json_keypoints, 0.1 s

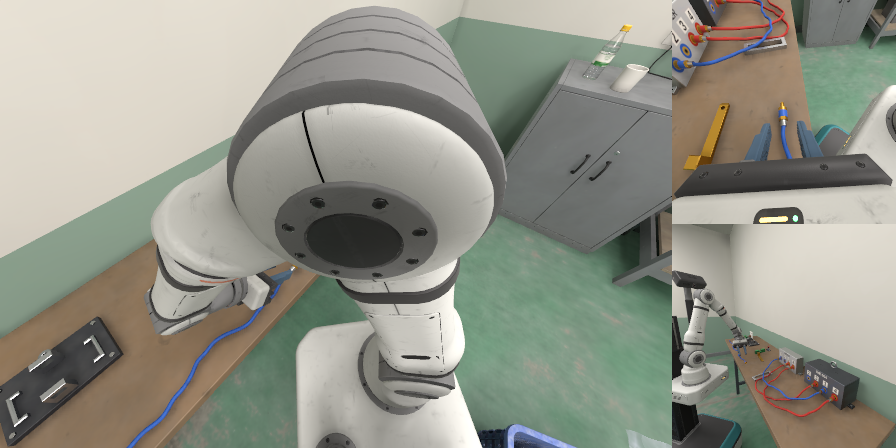R 271 237 62, 53 -53 -66, -70 -71 0, 37. Base. Camera -3 141 561, 61 -8 -79, -13 -99 0
{"arm": {"points": [207.7, 299.6, 141.9, 291.3, 256.6, 62.2, 251.5, 216.4, 62.2]}, "base": [0.0, 0.0, 0.000]}

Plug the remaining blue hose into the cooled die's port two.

{"arm": {"points": [226.2, 282.2, 128.2, 310.9, 240.1, 49.1, 271.7, 199.4, 48.9]}, "base": [-0.2, 0.0, 0.000]}
